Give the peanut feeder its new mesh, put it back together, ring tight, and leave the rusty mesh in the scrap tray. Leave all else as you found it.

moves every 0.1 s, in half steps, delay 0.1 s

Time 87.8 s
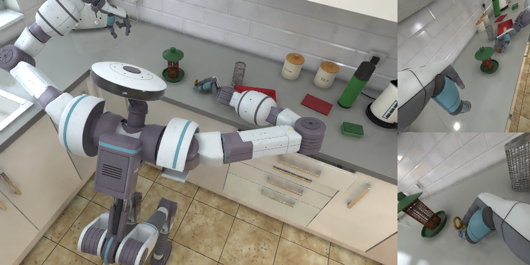C550 R517758549420550533542508590002t522543653i524574654m509556579e620705422 L413703583500600500413500451024t521472654i522411655m509446593e311702511

R500500500
hold
hold
hold
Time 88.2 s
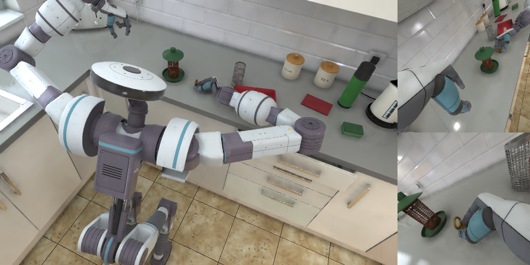C550 R517758549420550533542508590002t522543653i524574654m509556579e620705422 L413703583500600500413500451024t521472654i522411655m509446593e311703511

hold
hold
Ri503482494
Rt501508498i501491498
Rt500499500i500501500
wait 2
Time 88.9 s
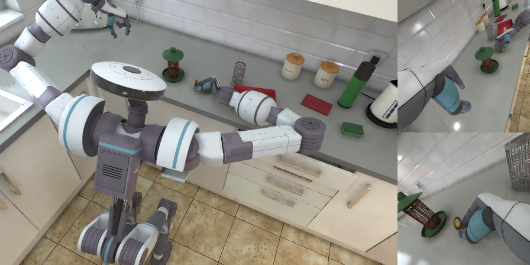C550 R517758549420550533542508590003t522541653i524574655m509556579e620705422 L413703583500600500413500451024t521472654i522411655m509446593e311702511

Rt501500500i500501500
Rt500499500i499502500
Rt500495500i499506500m500500501
Rt500489500i498512500m500498505
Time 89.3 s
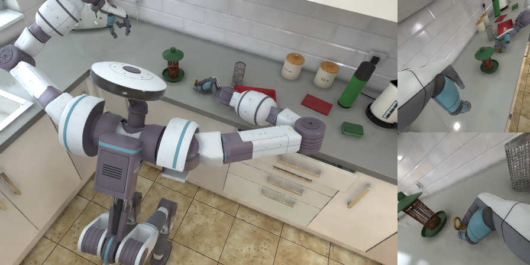C550 R517758549420550533542508590006t522540653i524576654m509556579e620705422 L413703583500600500413500451024t521472654i522411655m509446593e311702511

Rt500487500i498518500m500496507
Rt500491500i498518500m500500507
Ri498515500m500500508
Ri498511500m500501507 Lt500498500i500501500
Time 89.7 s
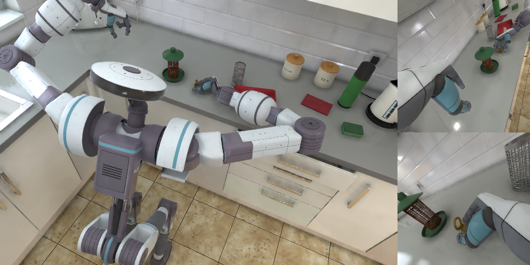C550 R517758549420549533542508591023t521528653i523589654m509553586e620705421 L413703583500600500413500451024t521472654i522411655m509446593e311702511

R504502500 L506500498
R508500497i498505501 L516500492t501492498i501507498m500500498
R517494494i498503501 L536498482500502500500t500498500i500502500m499500500
R525484491i498500501 L557498470500504500500t500494499i500505499m500500499
